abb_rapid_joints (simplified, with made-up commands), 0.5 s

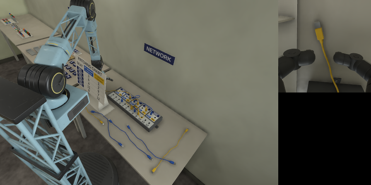R joints -15 66 3 103 -20 9 49, 646 186 53, 4 1 -100, 97 -22 3, 30, tips 0 -28 158, 30 122 160, 0 25 160, -30 124 157. Torso joints 772. Base. Camera -250 -558 1050, 68 26 -69, 41 -91 6
MoveAbsJ [-14.9,66.2,3.4,102.9,-20.1,9.4,48.8], v10, fine, tool0;
g_MoveTo 30.4;
Set_thumb [0.0,-28.3,158.1];
Set_index [30.3,121.7,159.7];
Set_middle [0.0,25.4,160.2];
Set_ring [-30.3,124.5,156.8];
Set_torso [771.6];
Set_base [0.0,0.0,0.0];

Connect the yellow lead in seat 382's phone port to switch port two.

MoveAbsJ [-3.6,68.6,14.5,102.0,-40.5,11.6,30.0], v100, fine, tool0;
Set_thumb [0.0,-28.1,158.2];
Set_index [30.3,125.6,155.8];
Set_middle [0.0,26.0,160.3];
Set_ring [-30.3,124.6,156.7];
